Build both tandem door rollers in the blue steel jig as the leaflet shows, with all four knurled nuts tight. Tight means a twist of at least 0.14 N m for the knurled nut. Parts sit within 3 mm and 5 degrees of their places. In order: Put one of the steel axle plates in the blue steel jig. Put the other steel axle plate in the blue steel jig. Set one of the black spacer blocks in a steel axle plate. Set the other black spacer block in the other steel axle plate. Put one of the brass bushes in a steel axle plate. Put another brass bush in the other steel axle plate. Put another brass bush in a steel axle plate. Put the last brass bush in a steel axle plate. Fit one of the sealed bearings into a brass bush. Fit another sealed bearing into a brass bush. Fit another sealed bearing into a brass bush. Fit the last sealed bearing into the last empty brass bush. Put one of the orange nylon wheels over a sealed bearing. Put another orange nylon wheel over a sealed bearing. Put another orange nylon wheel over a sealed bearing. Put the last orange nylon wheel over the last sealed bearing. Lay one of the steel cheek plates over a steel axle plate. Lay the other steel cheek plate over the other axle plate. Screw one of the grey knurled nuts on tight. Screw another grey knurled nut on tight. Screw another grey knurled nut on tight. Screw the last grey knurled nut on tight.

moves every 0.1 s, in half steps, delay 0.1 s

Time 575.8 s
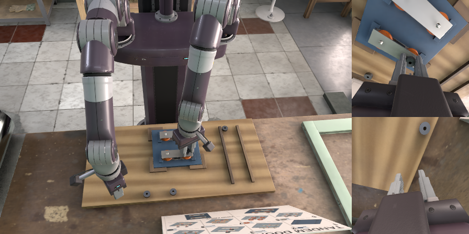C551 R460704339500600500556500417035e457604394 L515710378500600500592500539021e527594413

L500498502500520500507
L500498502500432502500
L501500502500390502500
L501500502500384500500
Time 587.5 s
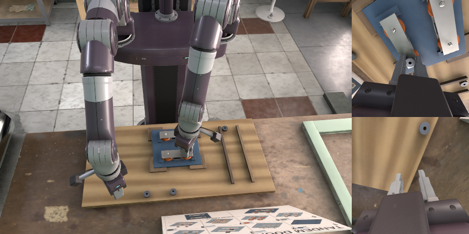C551 R460704339500600500556500417035e457604394 L515711378500600500553500585020e527594413

hold
L501498502500502500500
hold
hold
R526498504 L501498504500500500510
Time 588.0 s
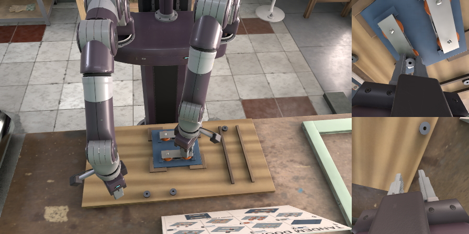C551 R460704339500600500556500417035e457604394 L515711378500600500556500583020e527594412

R554498506 L501494504
R580498510 L507476506
R598498512 L512460509500494500500
R606500512 L524466520500462500500
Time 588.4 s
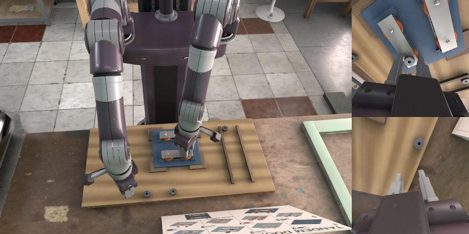C551 R471704340500600500556500417035e463604394 L516709378500600500556500583030e527592413

R608506513 L532482528500428500506
R604522512 L536494531500406500500
R596534510 L538498531500398500500
R574538509 L538500531500396500500
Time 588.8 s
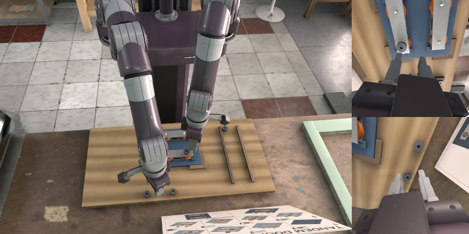C551 R493706342499600500555500417035e476609396 L522704383500600500512501599036e531586417

R550532507 L536498531502396500500
R524518503 L535498533502396499500
L535498533500396498500
L535498533500394500500
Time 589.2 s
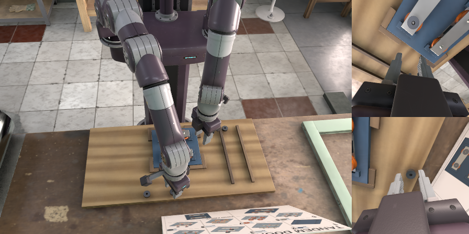C551 R505713343499600500555501417035e483617396 L531704389500600500438500579036e536584419

L536500531500394500500
R500498502 L536502531502396499500
L536504531502396499500
L534506529500396500500
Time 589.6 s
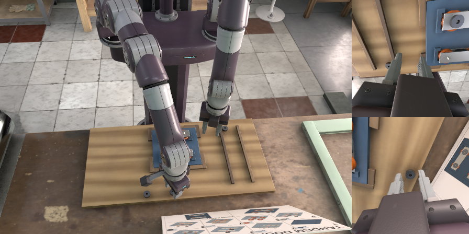C551 R505713343500600500556500417035e482617396 L539705396500600500401500511036e541582421

L534510530500396500500
L534514530500396500500
L532518530500396498500
L531522528500396498500
